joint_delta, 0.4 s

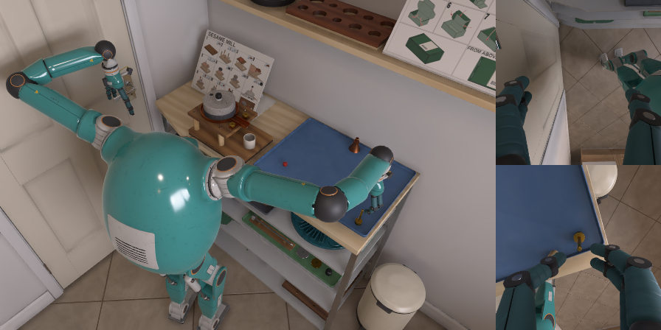R joints 100 123 -105 95 -74 79 -67, 272 -630 118, 1 0 -100, -56 -83 0, 32, tips 0 -25 145, 12 24 146, -12 24 147. L joints 80 121 -50 131 -57 94 -74, 251 378 239, 0 -1 -100, -35 -94 1, 126, tips 0 75 145, 12 -74 147, -12 -74 147. Torso joints 480. Base. Camera -657 -621 1198, 62 30 -73, 43 -90 0

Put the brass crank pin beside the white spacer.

R476487468508503442504499t500500500i500501500m500500500 L500499500500500500501500 B500500500
